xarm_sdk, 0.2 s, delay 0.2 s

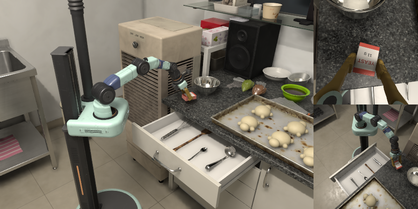R 449 336 852, 44 24 -87, 48 -88 0, 49. Camera 394 -1060 1593, -8 86 -50, 100 9 0
arm.set_servo_cartesian([448.8, 336.3, 852.4, 180.0, -29.9, 29.0])
arm.set_gripper_position(414)

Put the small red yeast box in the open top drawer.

arm.set_servo_cartesian([450.1, 329.4, 868.5, 179.9, -30.0, 28.9])
arm.set_gripper_position(399)
